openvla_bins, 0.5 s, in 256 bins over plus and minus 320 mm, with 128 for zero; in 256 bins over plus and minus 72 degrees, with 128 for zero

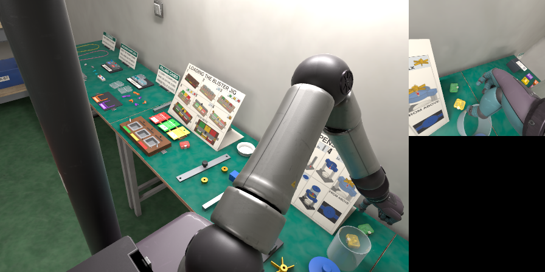R 528 236 858, 0 63 78, 97 17 -14, 37, tips 15 11 124, 15 82 125, 6 44 74, -10 40 66, -22 39 60. Base. Camera 1683, 5 -78 -62

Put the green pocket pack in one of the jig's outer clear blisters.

147 146 163 135 103 107 97 128 128 128 128 128 128 128 128 128 128 128 128 128 128 128 128 128 128
